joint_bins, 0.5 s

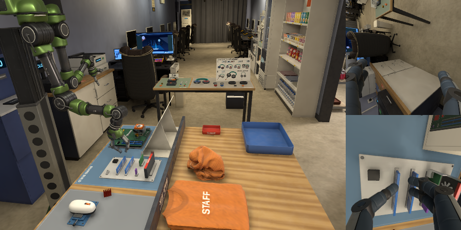R joints 28 5 82 -9 -111 -19, 434 -418 913, 25 -7 -97, 95 -16 26, 18, tips 0 -18 146, 12 17 146, -12 17 147. L joints 66 -6 123 0 -106 -1, 265 635 1123, 33 71 -62, -25 -57 -78, 126, tips 0 75 145, 12 -74 147, -12 -74 147. Torso joints 828. Base. Camera 502 -1632 1624, 18 90 -39, 98 -22 -5

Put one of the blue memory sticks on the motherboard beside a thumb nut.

148 133 110 136 142 138 35 128 128 128 128 128 128 128 128 128 128 128 128 128 128 128 255 128 128 128 128 128 128 128 128 128 128 128 128 128
